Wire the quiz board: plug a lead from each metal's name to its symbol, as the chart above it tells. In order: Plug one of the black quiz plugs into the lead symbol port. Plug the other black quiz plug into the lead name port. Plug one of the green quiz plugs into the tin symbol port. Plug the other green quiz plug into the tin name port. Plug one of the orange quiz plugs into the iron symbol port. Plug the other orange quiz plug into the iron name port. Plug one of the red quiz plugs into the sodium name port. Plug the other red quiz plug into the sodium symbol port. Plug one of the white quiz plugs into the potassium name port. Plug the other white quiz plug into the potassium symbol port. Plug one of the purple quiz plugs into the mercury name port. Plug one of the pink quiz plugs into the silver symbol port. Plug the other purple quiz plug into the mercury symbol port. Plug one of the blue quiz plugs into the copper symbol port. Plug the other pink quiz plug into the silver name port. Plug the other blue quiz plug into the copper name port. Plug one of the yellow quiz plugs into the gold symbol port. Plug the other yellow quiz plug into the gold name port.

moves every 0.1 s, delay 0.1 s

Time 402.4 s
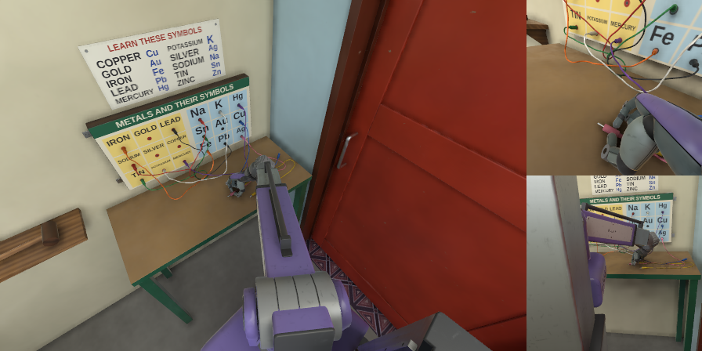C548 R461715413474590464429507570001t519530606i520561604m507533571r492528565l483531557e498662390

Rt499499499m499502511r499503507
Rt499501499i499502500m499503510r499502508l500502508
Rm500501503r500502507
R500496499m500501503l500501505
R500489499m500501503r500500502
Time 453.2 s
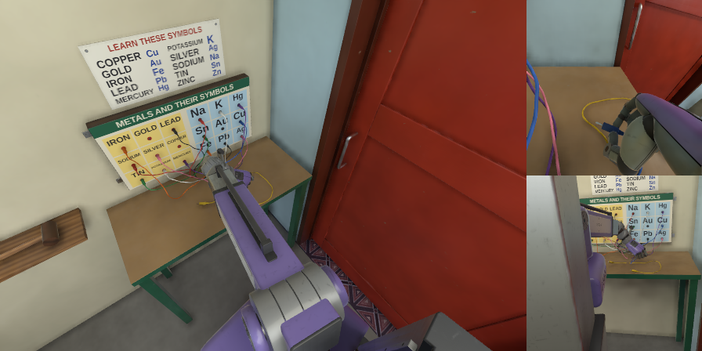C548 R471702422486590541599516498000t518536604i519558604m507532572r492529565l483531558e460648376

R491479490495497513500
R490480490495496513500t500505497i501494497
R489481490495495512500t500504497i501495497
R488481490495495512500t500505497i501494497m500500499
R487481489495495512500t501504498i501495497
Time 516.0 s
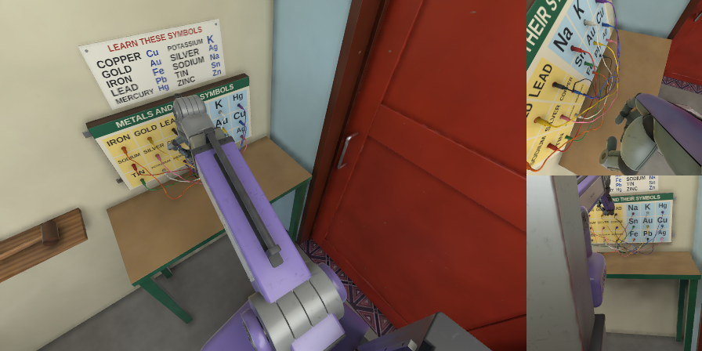C548 R424635395422562502558571541009t517528604i518568605m507536587r491531578l482532570e460592359

hold
hold
hold
hold
hold
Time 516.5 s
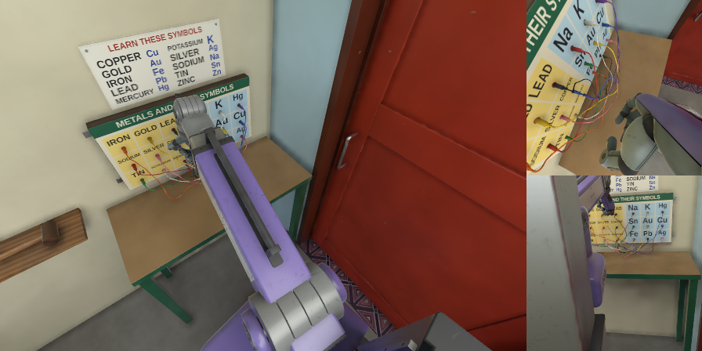C548 R424635395422562502558571541009t517528604i518568605m507536587r491531578l482532570e460592359

hold
hold
hold
hold
hold
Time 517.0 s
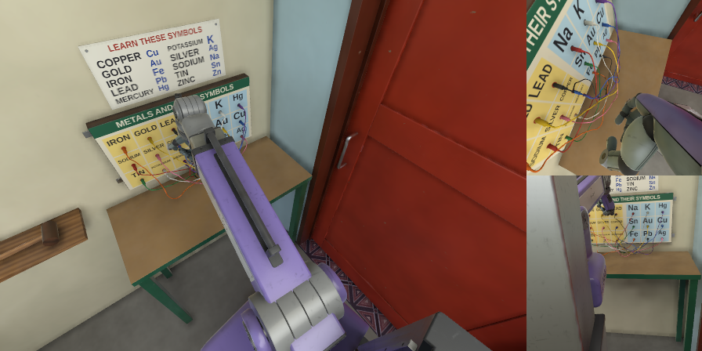C548 R424635395422562502558571541009t517528604i518568605m507536587r491531578l482532570e460592359

done
